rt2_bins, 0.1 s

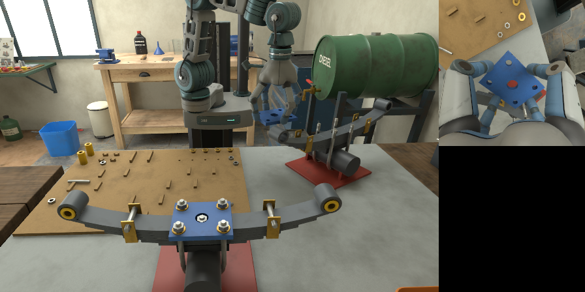R 454 212 195, -1 0 -100, -33 94 0, 101, tips 0 -60 157, 52 0 157, 0 60 158, -49 0 157. Base. Camera 1216 36 487, -89 1 -46, 2 100 -2

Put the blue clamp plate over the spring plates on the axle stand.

0 131 146 134 128 128 132 118 128 128 128 128 128 128 128 128 128 128 128 128 128 128 128
